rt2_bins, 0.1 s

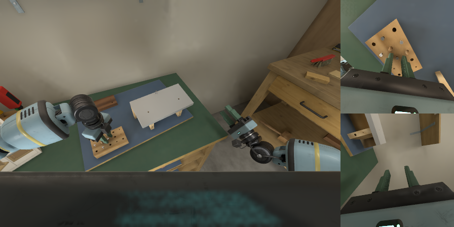R 471 -249 154, 84 51 19, -17 -9 98, 40. L 385 289 61, 1 0 -100, 97 -24 1, 23. Base. Head 0 50. Camera 95 0 583, 64 0 -77, 0 -100 0

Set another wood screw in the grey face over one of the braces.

0 128 128 128 128 128 128 163 128 128 128 128 128 128 206 128 128 128 128 128
